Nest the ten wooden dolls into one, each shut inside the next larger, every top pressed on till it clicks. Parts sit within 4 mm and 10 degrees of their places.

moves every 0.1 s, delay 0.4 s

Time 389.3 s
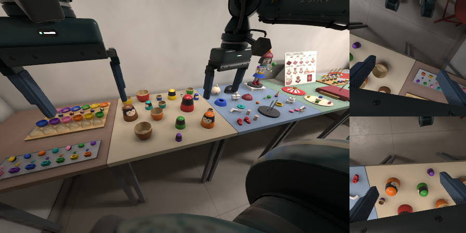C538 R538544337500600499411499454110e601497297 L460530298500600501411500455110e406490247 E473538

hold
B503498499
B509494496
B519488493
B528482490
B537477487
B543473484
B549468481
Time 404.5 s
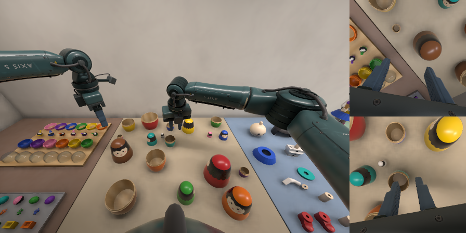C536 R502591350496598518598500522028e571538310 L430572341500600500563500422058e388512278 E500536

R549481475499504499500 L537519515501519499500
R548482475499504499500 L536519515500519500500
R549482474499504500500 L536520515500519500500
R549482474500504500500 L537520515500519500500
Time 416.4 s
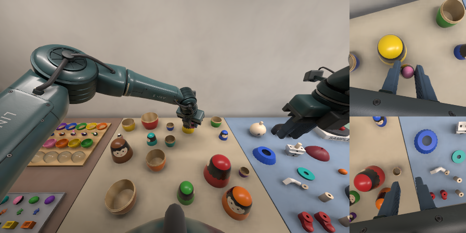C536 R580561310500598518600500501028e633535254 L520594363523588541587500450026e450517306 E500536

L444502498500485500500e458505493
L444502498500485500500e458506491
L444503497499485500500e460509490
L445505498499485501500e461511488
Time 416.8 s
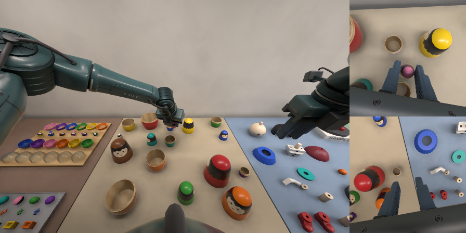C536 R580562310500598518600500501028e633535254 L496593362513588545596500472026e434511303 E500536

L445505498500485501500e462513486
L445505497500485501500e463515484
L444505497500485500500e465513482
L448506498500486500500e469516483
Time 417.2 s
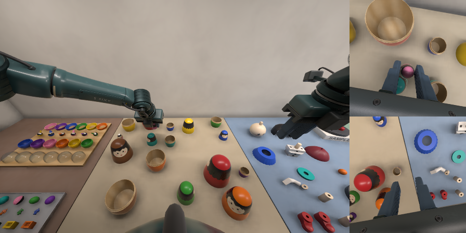C536 R580561310500598518600500501028e633535254 L469594361502588547600500497026e411515298 E500536

L457505498500488501500e475514485
L468504498500491501500e484508489
L484501499
L495500500
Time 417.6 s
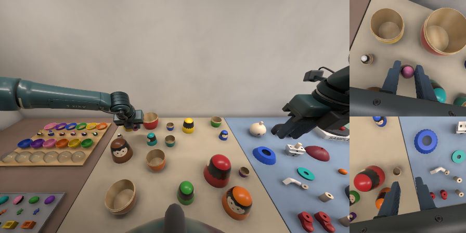C536 R580561310500598518600500501028e633535254 L448596360493588546599500516026e399519292 E500536

L500500500500500500500
hold
hold
hold
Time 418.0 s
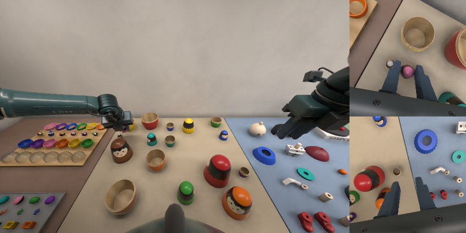C536 R580562310500598518600500501028e633535254 L437597359487588545596500527026e391524287 E500536

hold
L501499500
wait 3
L489503500
L478506499
L478513498
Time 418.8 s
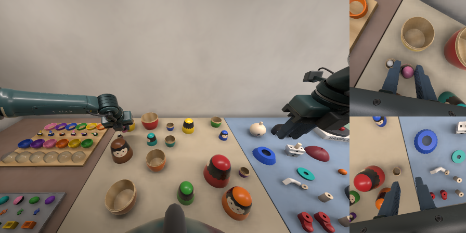C536 R580562310500598518600500501028e633535254 L437597359487588545596500527026e391524287 E500536

L485519498
L492520499e496513499
L497516500e498514501
L500512500e499512502
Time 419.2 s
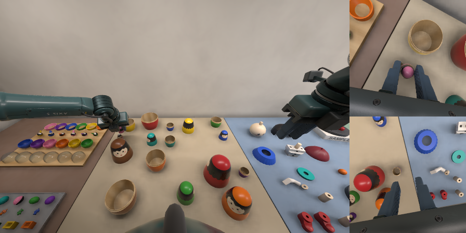C536 R580562310500598518600500501028e633535254 L431599359487588545596500527026e389525285 E500536

L501510500e500507502
L500507500e502501502
Le501501501
hold
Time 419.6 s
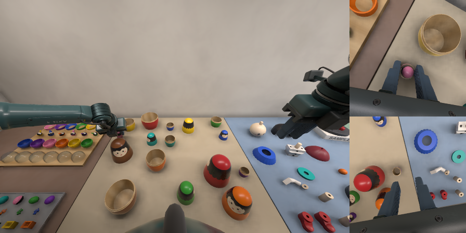C536 R580561310500598518600500501028e633535254 L428606358487588545596500527026e387530284 E500536

hold
L502495499
L506483498499502500500
L519471498500505500500
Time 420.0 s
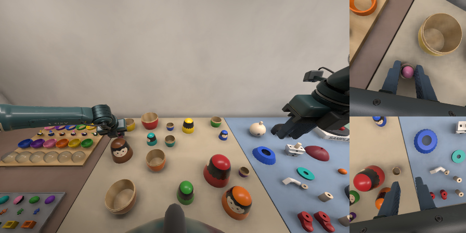C536 R580561310500598518600500501028e633535254 L428607359487588546596500527026e386531284 E500536

L531469496500509500500
L543475494499513500500e513485509
L551482493499515500500e517486513
L555487492500516500500e520491516
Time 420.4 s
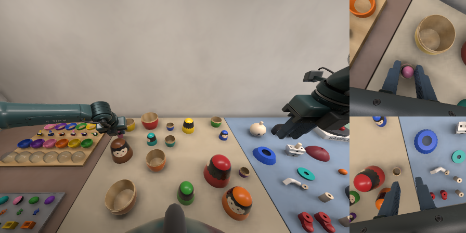C536 R580561310500598518600500501028e633535254 L430602358488588546597500525026e386530284 E500536

L555491491500516499500e523493517
L556495491500516499500e526494518
L557496491500517499500e528494518
L556498491500517500500
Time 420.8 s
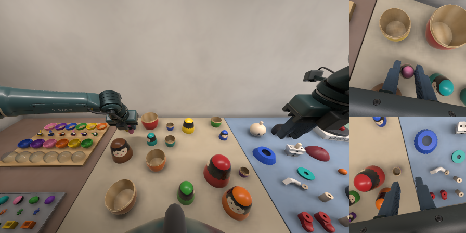C536 R580561310500598518600500501028e633535254 L450592356497588547600501505026e391524287 E500536

L556500491500517500500
L557501491500517499500
L555502491500516499500
L555504491500516500500e537502514
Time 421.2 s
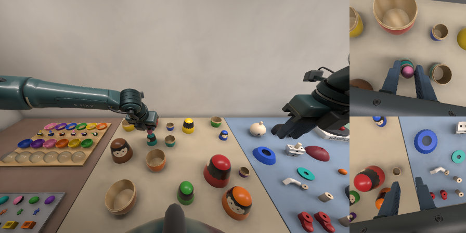C536 R580561310500598518600500501028e633535254 L474590352509588546598500481026e402521295 E500536

L556506491500517500500
L555510490500517500500
L553515490500516499500
L547521491500514499500
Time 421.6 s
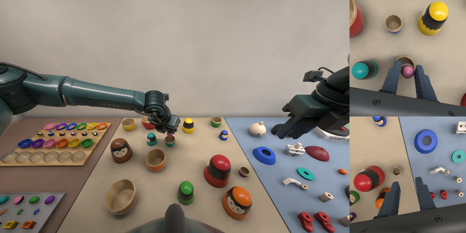C536 R580561310500598518600500501028e633535254 L498591348520588542590500457026e416522303 E500536

L538526493500511499500
L524528496501507499500
L511524498501503500515e513513502
L504514499500501500500e507506501
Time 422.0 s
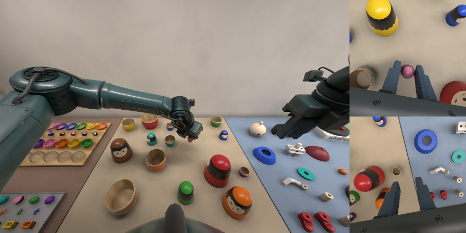C536 R580561310500598518600500501028e633535254 L524597344530589535576500435026e437528309 E500536

Le501501500
hold
hold
hold
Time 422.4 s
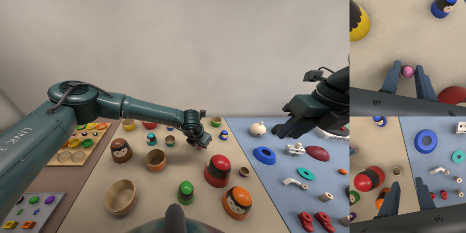C536 R580561310500598518600500501028e633535254 L531607343532588534572500430031e443534310 E500536

hold
R492506505500498500509 L495490499
R483513511500497500500 L489479497500498500500
R473520517500496500500e491495525 L478472495500495501500
R467525521500495500500e488495531 L467471492499493501500
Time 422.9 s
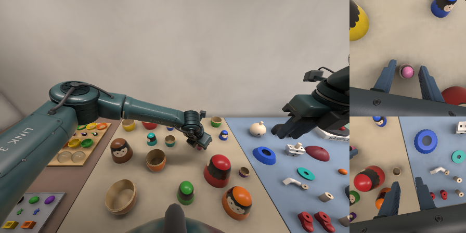C536 R580561310500598518600500501028e633535254 L531607343533588533572500430041e443534310 E500536

R463528522500494500500 L459472489498492501500
R462529523500494500500 L455475488498491501500
R462529523500494500500 L453477487498490501500e462480485
R462528523501494500500 L453479487498490501500e462481482
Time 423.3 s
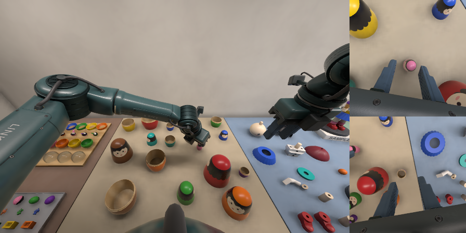C536 R572568316499598517600500506037e629534264 L524598341530589535575501434041e434526308 E500536

R462528524501494500500 L451481487498490502500e459483479
R463528523500495500500 L451483487498490502500
R463529523500495500500 L450483486498490501500
R465526522501494501500 L451483486498490501500
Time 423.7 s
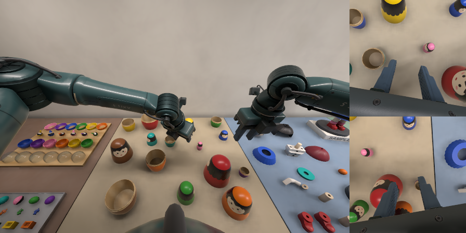C536 R558579324498599517599500513037e623534276 L507588336526589536582500443041e422520304 E500536

R471521518501495501500 L451484486498490501500
R479516513500497500500 L450484486498490502500e463498466
R489508507500498500500 L450485486498490502500e465501464
L450486486498490501500e466506462
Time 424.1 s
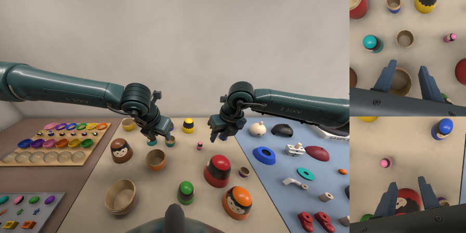C536 R541591334497599516598500521037e610538291 L486580330519591538590500455041e404515294 E500536

L450486486498489501500e467510460
L449486486497489501500e470514459
L449486485497490501500e473518458
L449486486498490501500e477520459
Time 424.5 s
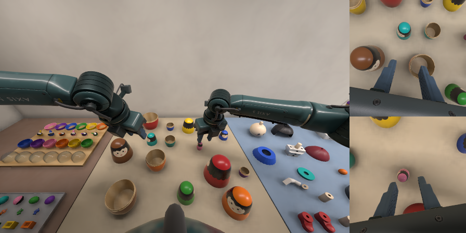C536 R532598339496599516596500527037e602541298 L465573324512592538595500469041e388514279 E500536

L450488486498490501500
L453489486497490501500
L461490489498492501500
L471492492499494500500
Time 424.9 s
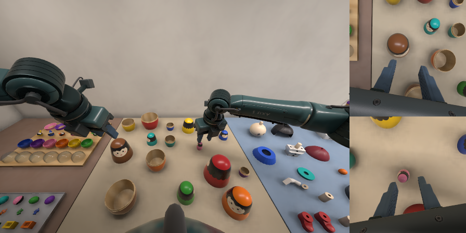C536 R532598339495599516596500527037e602542298 L444567317506593537599500484041e375520261 E500536

L484496496499496500500
hold
hold
hold
